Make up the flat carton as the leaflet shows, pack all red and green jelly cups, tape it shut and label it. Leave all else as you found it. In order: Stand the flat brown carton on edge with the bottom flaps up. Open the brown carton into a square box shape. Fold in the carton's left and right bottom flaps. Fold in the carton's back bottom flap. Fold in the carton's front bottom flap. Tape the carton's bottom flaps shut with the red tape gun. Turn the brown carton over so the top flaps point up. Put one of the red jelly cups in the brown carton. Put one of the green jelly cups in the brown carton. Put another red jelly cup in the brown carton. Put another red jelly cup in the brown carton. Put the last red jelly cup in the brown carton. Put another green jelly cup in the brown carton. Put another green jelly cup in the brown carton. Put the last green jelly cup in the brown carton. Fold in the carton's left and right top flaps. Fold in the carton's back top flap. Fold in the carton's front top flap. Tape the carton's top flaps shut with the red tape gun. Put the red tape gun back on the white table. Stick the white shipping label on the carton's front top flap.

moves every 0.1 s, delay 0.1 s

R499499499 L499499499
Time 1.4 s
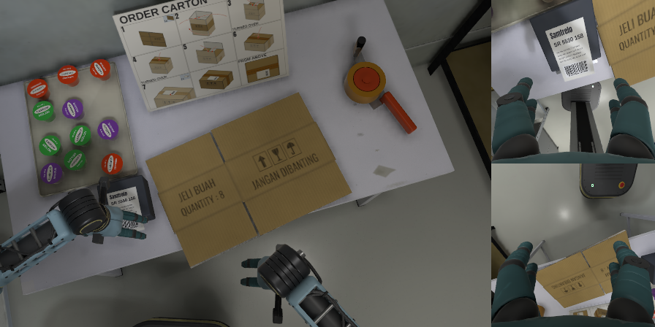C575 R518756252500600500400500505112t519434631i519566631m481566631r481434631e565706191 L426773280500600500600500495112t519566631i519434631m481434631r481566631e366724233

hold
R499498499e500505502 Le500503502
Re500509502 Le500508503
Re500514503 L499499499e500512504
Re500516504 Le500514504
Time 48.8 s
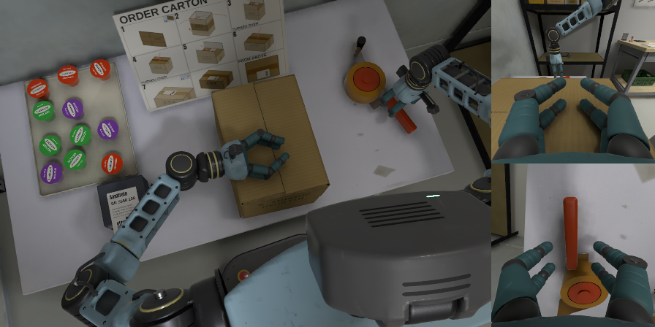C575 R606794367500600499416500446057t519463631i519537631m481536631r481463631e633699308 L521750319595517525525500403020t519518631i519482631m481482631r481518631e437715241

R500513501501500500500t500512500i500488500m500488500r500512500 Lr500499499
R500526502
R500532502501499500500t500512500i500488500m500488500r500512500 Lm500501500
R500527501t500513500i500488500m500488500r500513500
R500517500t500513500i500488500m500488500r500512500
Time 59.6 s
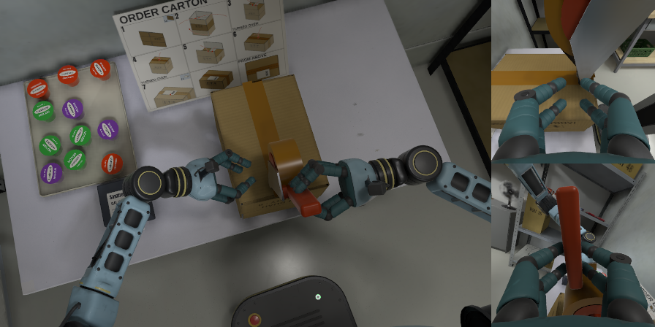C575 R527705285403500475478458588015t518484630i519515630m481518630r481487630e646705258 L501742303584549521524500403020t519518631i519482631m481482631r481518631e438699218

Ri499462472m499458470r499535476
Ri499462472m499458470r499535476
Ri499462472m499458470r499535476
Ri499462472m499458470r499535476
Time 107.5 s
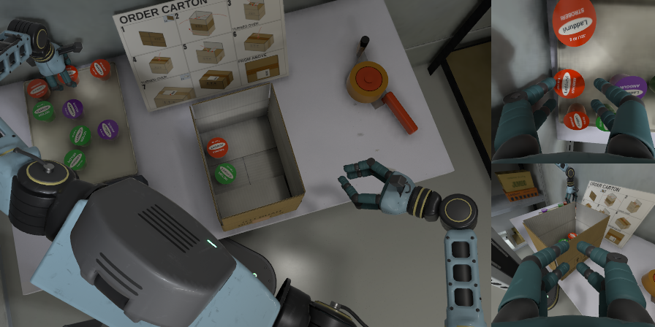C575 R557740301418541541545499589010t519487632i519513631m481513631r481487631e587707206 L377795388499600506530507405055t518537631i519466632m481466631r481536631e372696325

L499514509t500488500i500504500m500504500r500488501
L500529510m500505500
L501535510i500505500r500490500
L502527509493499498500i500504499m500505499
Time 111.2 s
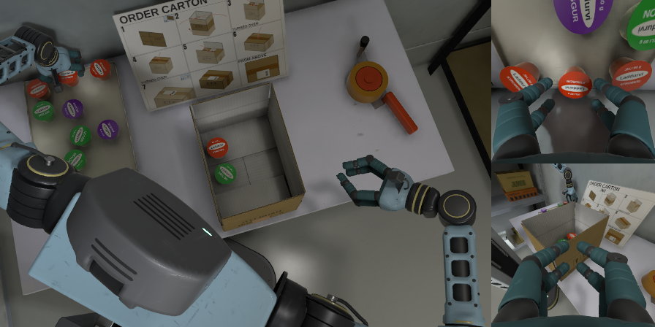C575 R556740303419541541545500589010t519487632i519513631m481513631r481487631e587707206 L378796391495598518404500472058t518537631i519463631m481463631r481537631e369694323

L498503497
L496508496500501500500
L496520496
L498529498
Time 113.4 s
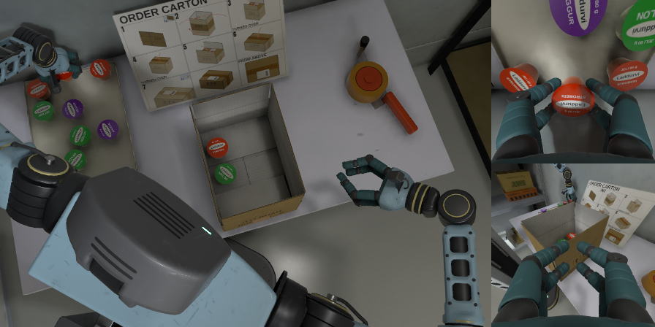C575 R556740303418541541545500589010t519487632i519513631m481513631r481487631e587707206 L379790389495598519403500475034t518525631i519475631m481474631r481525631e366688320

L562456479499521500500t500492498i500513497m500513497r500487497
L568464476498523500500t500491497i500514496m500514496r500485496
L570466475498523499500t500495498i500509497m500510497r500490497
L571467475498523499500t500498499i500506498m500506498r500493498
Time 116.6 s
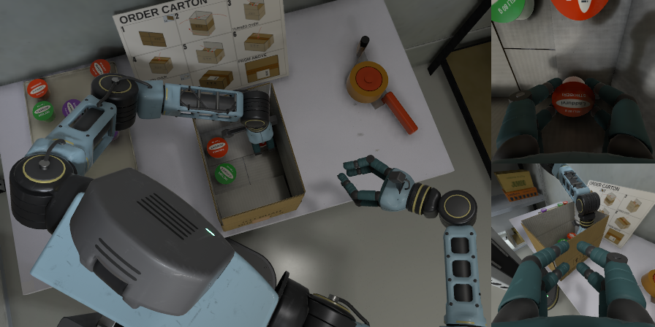C575 R557740303419541541545500589010t519487632i519513631m481513631r481487631e587707206 L512802344509600502473500596031t519525630i519477631m481477631r481524631e435722336

L498502500
Li501504499m501504499
Lt500499500i501503499m501503499r501495499
Li501502500m501502500r501496499
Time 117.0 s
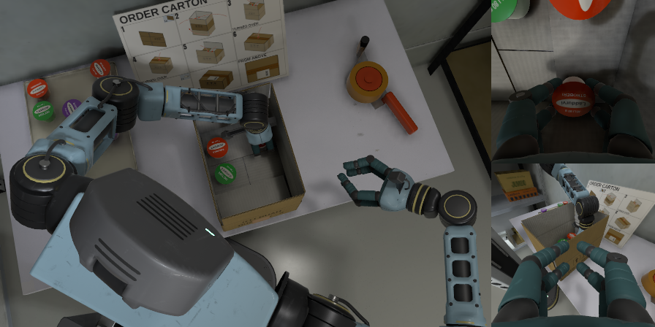C575 R557740303418541541545500589010t519487632i519513631m481513631r481487631e587707206 L512803344509600503472500596032t518525631i519477631m481476631r481524631e435722335

Li500501500m500501500r500498500
Lt500499500i500501500r500499500
L498498500t500501500i500499500m500499500r500501500
L498496500t500503500i500497500m500497500r500503500e500495503
L499491500t500506500i500495500m500495500r500505500
L499474500t500512500i500486500m500487500r500513500
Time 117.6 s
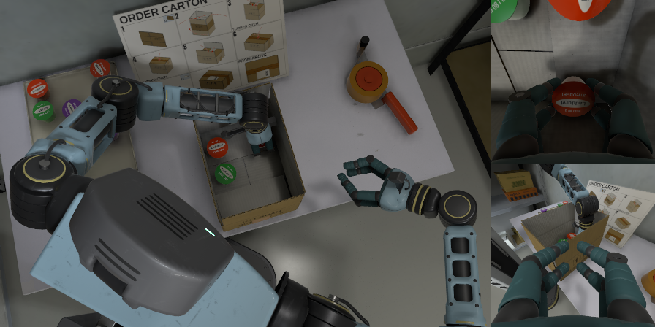C575 R557740303418541541545500589010t519487632i519513631m481513631r481487631e587707206 L512803344509600503472500596036t518526631i519475631m481474631r481526631e435721336

L499454499t500510500i500489500m500489500r500510500
L499435499m500492500
L499426499t500502500
L499421500
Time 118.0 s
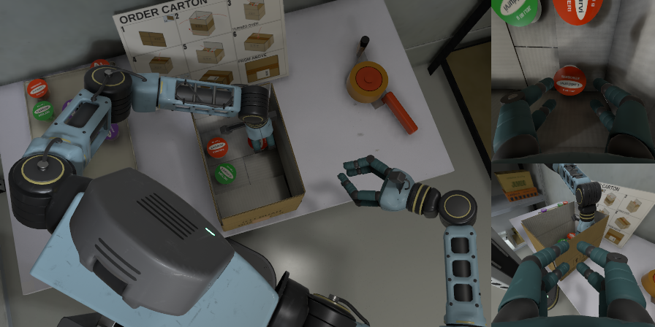C575 R557740303418541541545500589010t519487632i519513631m481513631r481487631e587707206 L512787344509600503472500596057t518537631i519464631m481464631r481536631e431714341

L498420500
L496420500499499500500
L490423501499496500500e493469513
L471439506499491500500
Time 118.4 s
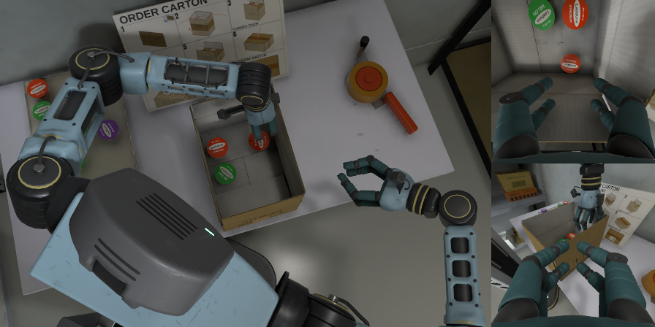C575 R557740303418541541545500589010t519487632i519513631m481513631r481487631e587707206 L511760344510599503471500596057t518537631i519463631m481464631r481536631e429705346

L450458511500486501500
L432479514500483501500
L423493516499482501500
L420501517499482501500
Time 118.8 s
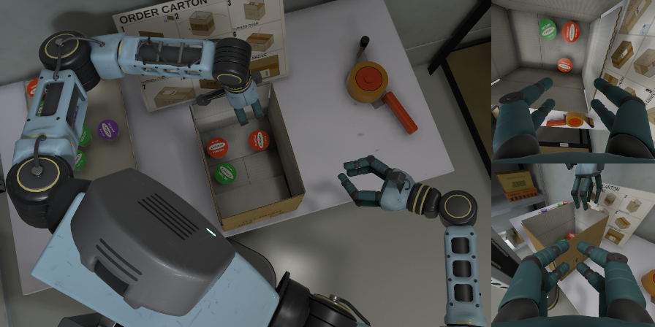C575 R557740303418541541545500589010t519487632i519513631m481513631r481487631e587707206 L495746348509599505457500590058t518537631i519463631m481463631r481536631e410700347

L420504517499482501500
L421507517500482501500
L422511517500482501500
L422516516500482501500
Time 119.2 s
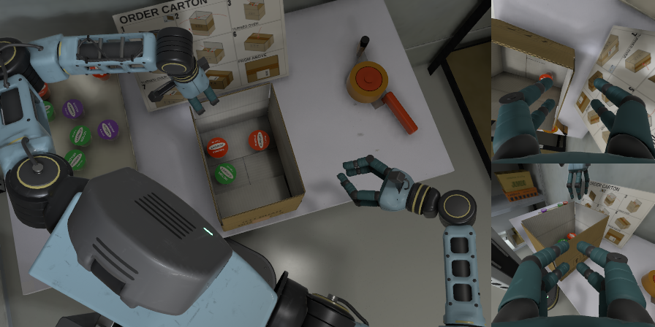C575 R557740303418541541545500589010t519487632i519513631m481513631r481487631e587707206 L468748354508599506439500579058t518537631i519463631m481463631r481536631e385695338

L424519516500482501500
L425522516500482501500
L426525516500482501500
L426526516500482500500
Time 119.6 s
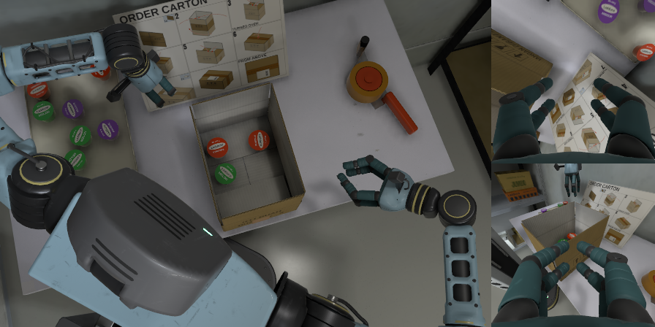C575 R556740303418541541545500589010t519487632i519513631m481513631r481487631e587707206 L442755360507600507423500564057t518537631i519463631m481463631r481536631e368686324

L426526515500482500500
L426526515500482500500
L426526515500482501500
L427526516500482501500
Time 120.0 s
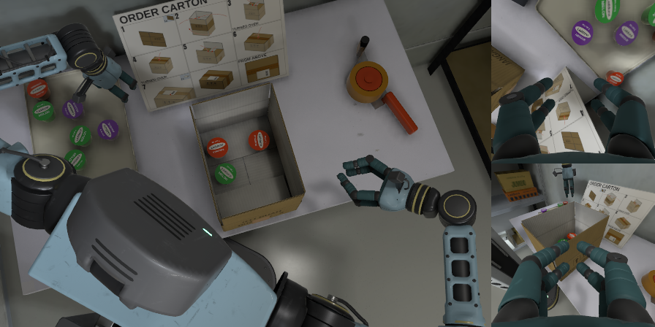C575 R556740303418541541545500589010t519487632i519513631m481513631r481487631e587707206 L417764366505600508411501546057t518537631i519463631m481463631r481536631e362678313

L427526516500482501500e494493488
L427526516501482501500e496499492
L427526515501482501500
L427526515501482501500
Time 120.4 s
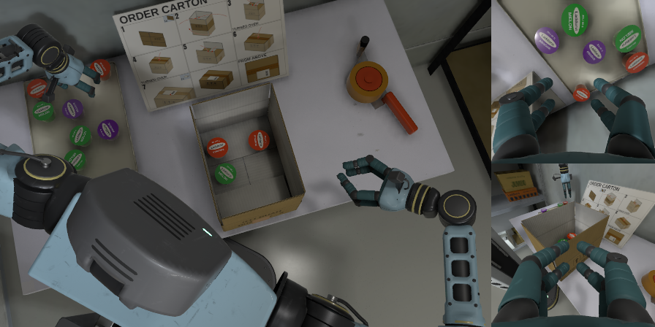C575 R556740303419541541545500589010t519487632i519513631m481513631r481487631e587707206 L392773372503600509404501526057t518537631i519463631m481463631r481536631e360677310

L428526515500481501500
L429528516500482501500
L434531515500482501500
L452538511501485501500
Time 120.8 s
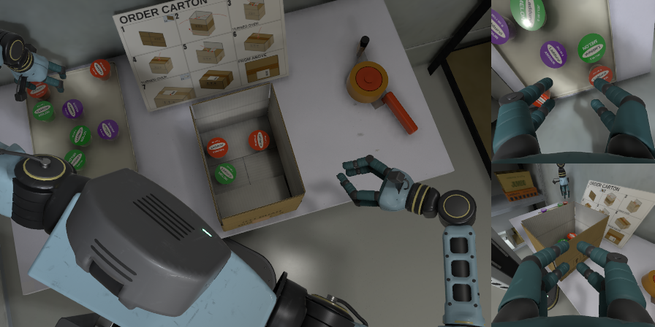C575 R556740303419541541545500589010t519487632i519513631m481513631r481487631e587707206 L367783377501600509400501505057t518537631i519463631m481463631r481536631e362681314

L473542506501487501500
L490534501501492501500
L498521499
hold
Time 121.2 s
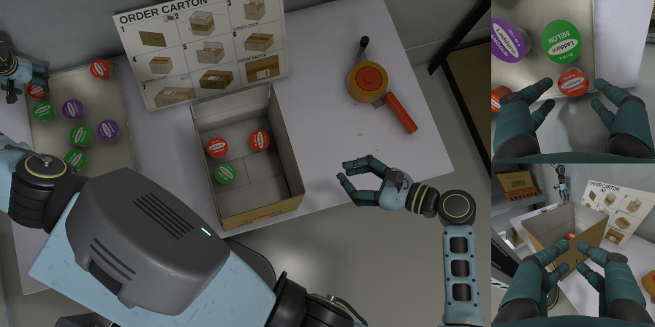C575 R556740303419541541545500589010t519487632i519513631m481513631r481487631e587707206 L356796380499600509400500490058t518537631i519463631m481463631r481536631e366689319

hold
hold
hold
hold
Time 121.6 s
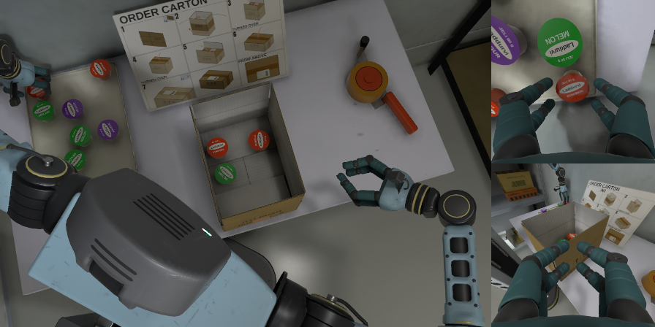C575 R556740303419541541545500589010t519487632i519513631m481513631r481487631e587707206 L357797380499600510400500490058t518537631i519463631m481463631r481536631e366689319

hold
hold
L501499499
hold
L501499499500499500500
L501499499
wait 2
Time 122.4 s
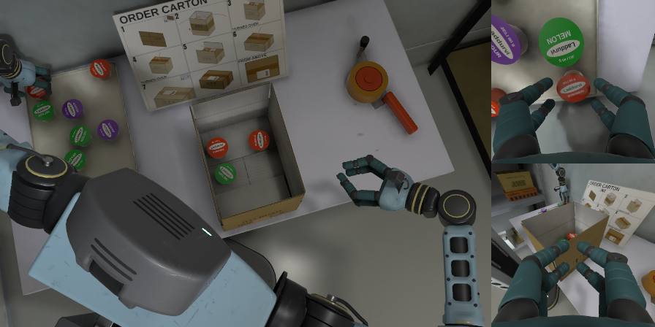C575 R556740303419541541545500589010t519487632i519513631m481513631r481487631e587707206 L357797380499600509401500489058t518537631i519463631m481463631r481536631e366689319

L499516499t500494500i500506500m500506500r500494500
L498530499t500488500i500512500m500512500r500488500
L498529499t500497500i500502500m500502500r500498500
L499515500501500500500t500497499i500507499m500507499r500493499
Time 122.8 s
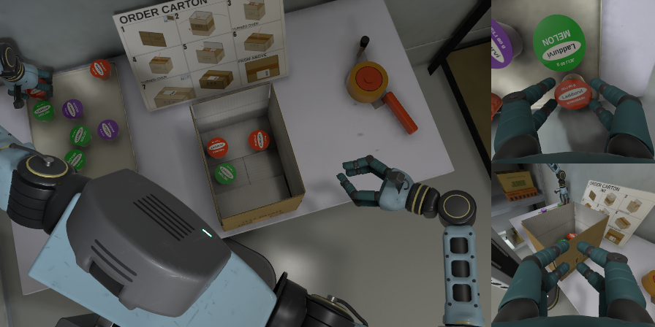C575 R556740303419541541545500589010t519487632i519513631m481513631r481487631e587707206 L357805380499600509401500489044t518530631i519470631m481470631r481530631e369695322

Lt500492498i500513497m500513497r500487497
L500498499t500488498i500518496m500518496r500482496
L500495499t500496501i500503501m500502501r500498501
L500490499t500501500i500501500m500500501r500498500
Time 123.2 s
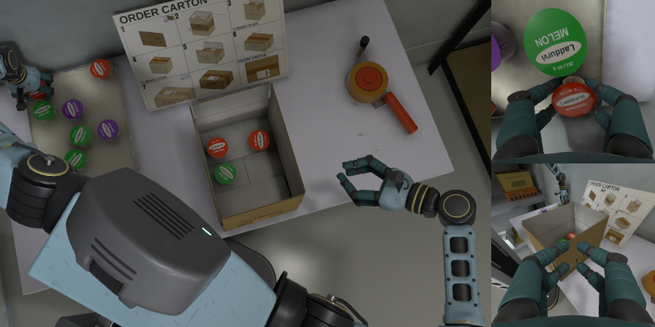C575 R556740303419541541545500589010t519487632i519513631m481513631r481487631e587707206 L357805380499599510401500489032t519525631i519476631m481476630r481524631e369695322

L500473499t500498500i500507499m500506499r500492499
L502456498500501500500t500494498i500512496m500512496r500487496
L515444494500504499500i500511497m500511497r500489497
L532442488500509499500t500496499i500508498m500508498r500491497
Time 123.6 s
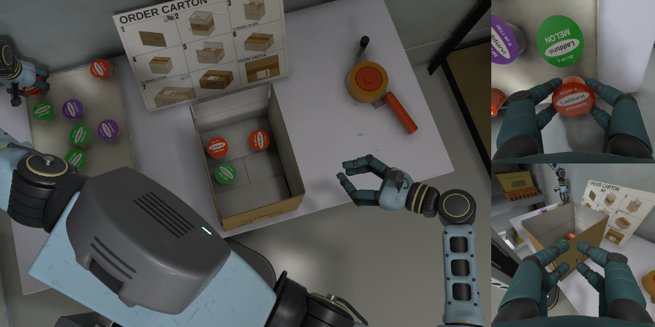C575 R556740303419541541545500589010t519487632i519513631m481513631r481487631e587707206 L359790379499599510400500492030t519524630i519477630m481478630r481523631e364686318

L551450482499513499500t500497500i500506499m500506499r500493498
L562459478499516500500t500498500m500505499
L569466476498517500500i500505499r500494499
L571469476498518500500t500499500i500504499m500504499r500495499e495491488
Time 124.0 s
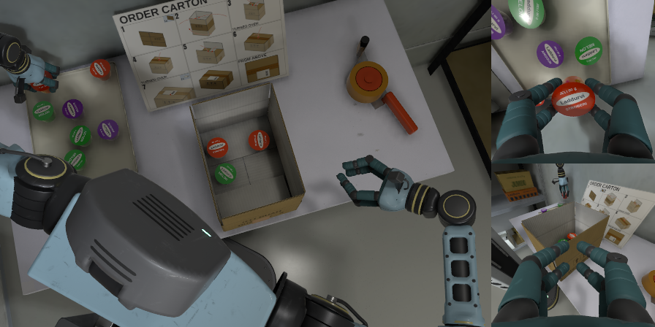C575 R556740303418541541545500589010t519487632i519513631m481513631r481487631e587707206 L377778373500600510400500507031t519524631i519477631m481477630r481523630e360675310

L572470475498518499500t500500499i500503499m500502499r500497499e497497492
L572470475498518499500i500502499r500497499e500500499
L571470475498517500500m500501500r500498500e502502505
L572470475498517500500t500497500i500506499m500505499r500493499
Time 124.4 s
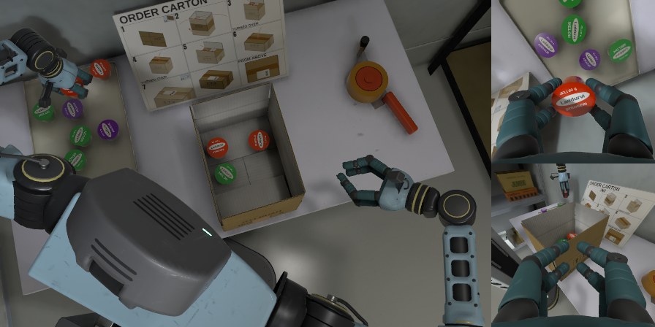C575 R556740303419541541545500589010t519487632i519513631m481513631r481487631e587707206 L401767365502600508404500528032t519525630i519477630m481477630r481524631e359674308

L572470475498518500500t500494499i500511497m500510498r500488497
L572470475498518499500t500493499i500512497m500512497r500487496
L571470475498518500500t500495499i500511497m500510497
L571470475498518500500t500497499i500508498m500507498r500491497
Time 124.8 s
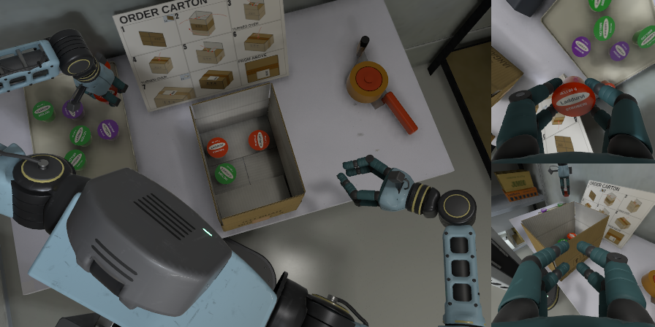C575 R556740303419541541545500589010t519487632i519513631m481513631r481487631e587707206 L429756356503600505413500549030t519524630i519477630m481478630r481523630e362679315

L571470475498517500500t500498499i500506498m500505498r500493498
L571471476499517500500t500499500i500504499m500503499r500495499
L571473476499517500500r500495499
L572476475499518500500t500498500i500506498m500505499r500493498e559528548
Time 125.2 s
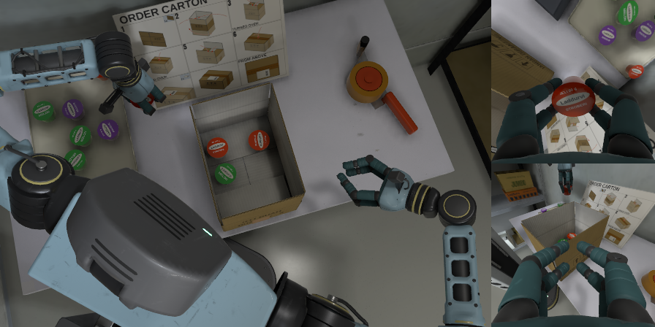C575 R556740303419541541545500589010t519487632i519513631m481513631r481487631e587707206 L453746348503600503425500566031t519525630i519477630m481477630r481524631e374690330

L573481475499518500500t500497499i500507498m500506499r500492498
L574485474499517501500
L575490474499517501500i500506498m500505499r500493498
L575493473499517501500
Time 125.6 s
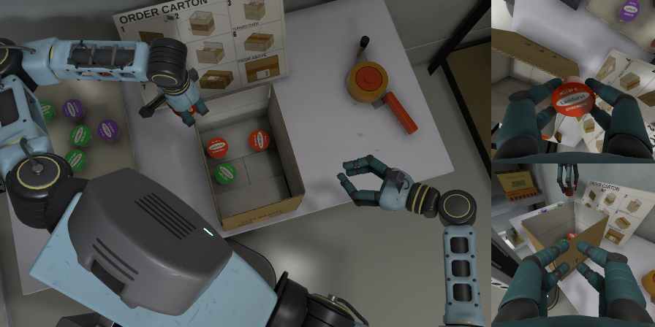C575 R557740303419541541545500589010t519487632i519513631m481513631r481487631e587707206 L475742340501600502438500578031t519524630i519477630m481478630r481523630e399698344

L576496473499518500500
L575498473499518500500i500507498m500506498r500492498
L573504474500517500500
L568514475500517499500i500508498m500507498r500491498
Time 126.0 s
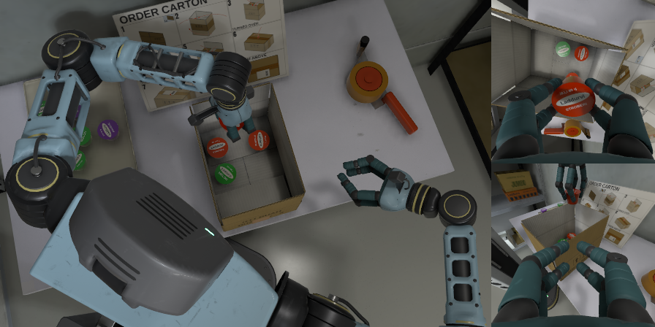C575 R557740303419541541545500589010t519487632i519513631m481513631r481487631e587707206 L502741331499600500456500590031t519524630i519477630m481478630r481523630e428701347

L551535482500516499500
L531557489500514498500t499496499e525517488
L512573496500509498500
L502579499500505498500
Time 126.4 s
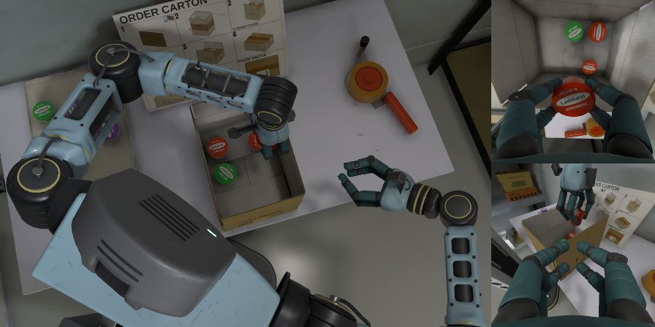C575 R557740303418541541545500589010t519487632i519513631m481513631r481487631e587707206 L516757326499600500471500596031t519524630i519477630m481478630r481523630e441705343

L498581500
L498581500
L498580500
L498576500
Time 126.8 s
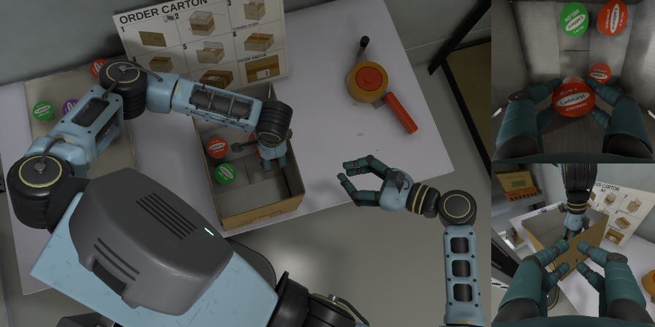C575 R557740303419541541545500589010t519487632i519513631m481513631r481487631e587707206 L516784326499600500473500596031t518524630i519477630m481478630r481523630e442716338

L497562500
L496545500
L496527501
L497515500t500497500
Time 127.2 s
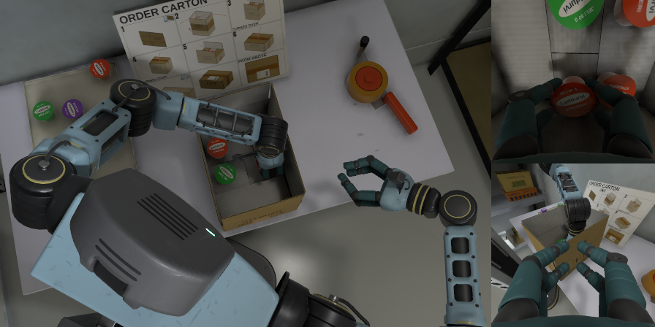C575 R557740303419541541545500589010t519487632i519513631m481513631r481487631e587707206 L516802326500600500473500596031t518524630i519477630m481478630r481523630e444722332

hold
hold
hold
Lt500498500i500506499m500505499r500493498
Li500505499m500504499r500494498
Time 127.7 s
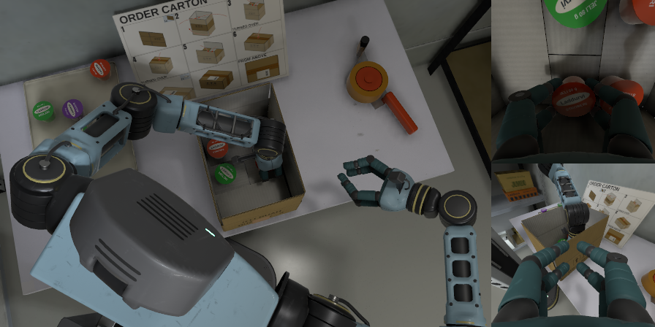C575 R557740303418541541545500589010t519487632i519513631m481513631r481487631e587707206 L516803326500600500473500596031t518524630i519477630m481478630r481523630e444722332

L499500500
Lt500499500i500504499m500503500r500495499
Li500502500m500501500r500498500
L499499500t500500499i500501500m500501500r500500501
L498497500t500502500i500498500m500498500r500502500
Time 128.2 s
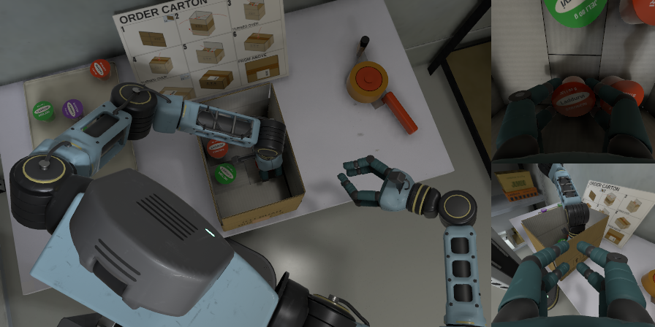C575 R557740303418541541545500589010t519487632i519513631m481513631r481487631e587707206 L516804326500600500473500596032t519525631i519476631m481477631r481524631e444723332

L498495500t500505500i500496500m500496500r500504500
L498483500t500511501i500488500m500488500r500511500
L499464499t500512500i500487500m500487500r500512500
L499444499t500508500i500490500r500509500e494478518
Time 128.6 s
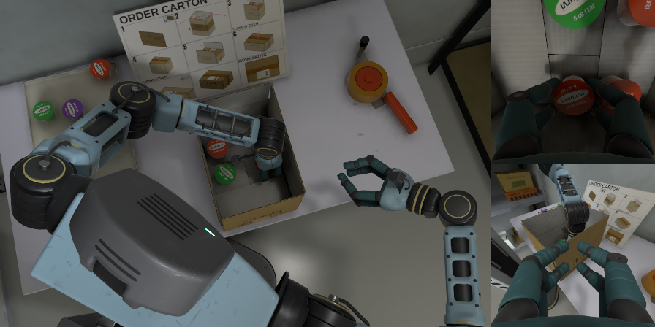C575 R557740303418541541545500589010t519487632i519513631m481513631r481487631e587707206 L516800327500600500473500596045t519532631i519470631m481471631r481530631e443721334

L499430500t500503500i500495500
L499424500
L499421500
L497421500
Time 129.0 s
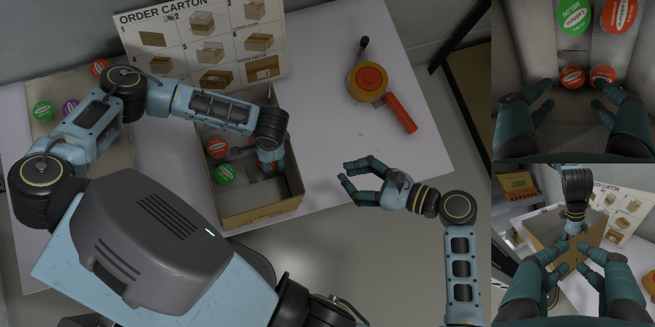C575 R557740303418541541545500589010t519487632i519513631m481513631r481487631e587707206 L516777327501600500473500596058t519537631i519463631m481463631r481536631e440712340

L495420500499498501500
L483429506500494501500
L465445514500488500500
L446466522500483499500
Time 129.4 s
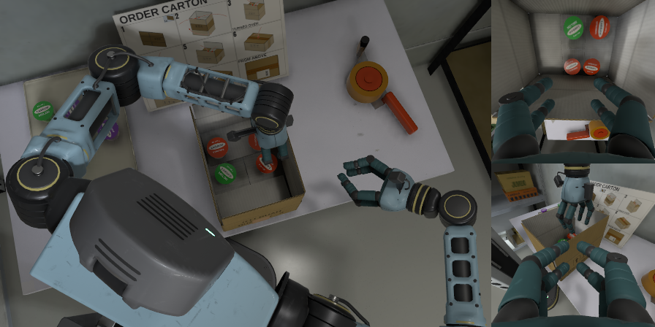C575 R557740303418541541545500589010t519487632i519513631m481513631r481487631e587707206 L513752328501600501469500595058t519537631i519463631m481463631r481536631e436703345

L433484528500481498500
L426496530500480498500e422493501
L425501531501480499500
L425502531501480499500
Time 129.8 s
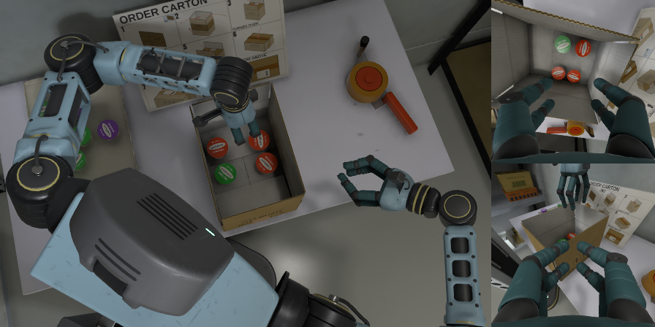C575 R556740303418541541545500589010t519487632i519513631m481513631r481487631e587707206 L488746339504600502446501584058t519537631i519463631m481463631r481536631e411701346

L426502531502480499500
L425503531502480499500
L425505530502480499500
L425510529502480499500
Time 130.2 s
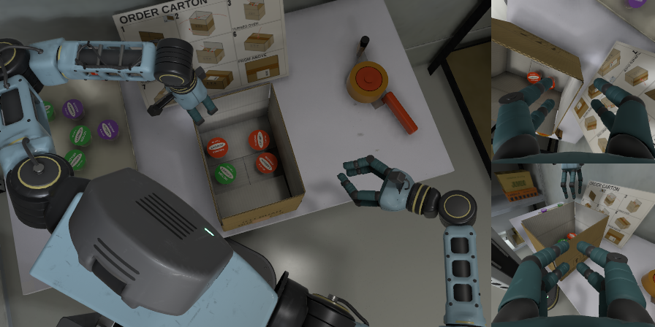C575 R557740303418541541545500589010t519487632i519513631m481513631r481487631e587707206 L467747348506600505430500572058t519537631i519463631m481463631r481536631e384695337

L426515527502480499500
L428522524502480499500
L430529520502480499500
L433535520502480500500
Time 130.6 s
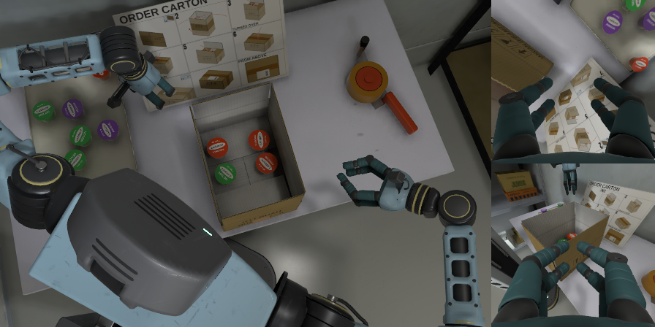C575 R556740303418541541545500589010t519487632i519513631m481513631r481487631e587707206 L442752358506599508415501553058t519537631i519463631m481463631r481536631e367685322

L436538523502480500500
L440540529503481500500
L445541536503481500500
L451540544503480500500
